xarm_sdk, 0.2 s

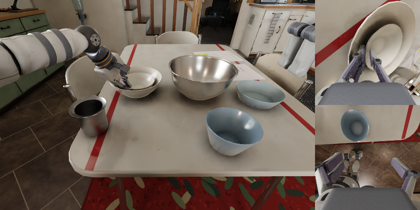R 377 -240 267, 0 0 -100, 0 -100 0, 120. L 679 158 52, 41 -27 -87, 78 -39 49, 12. Camera 165 5 359, 79 4 -61, 6 -100 0
right.set_servo_cartesian([377.5, -240.5, 266.6, -180.0, 0.0, 0.0])
right.set_gripper_position(850)
left.set_servo_cartesian([678.7, 157.8, 51.6, 150.8, 2.7, 62.1])
left.set_gripper_position(83)

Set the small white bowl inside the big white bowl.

right.set_servo_cartesian([377.2, -240.4, 267.1, -180.0, 0.0, 0.0])
left.set_servo_cartesian([667.1, 167.2, 74.6, 150.6, 2.8, 62.1])
left.set_gripper_position(85)
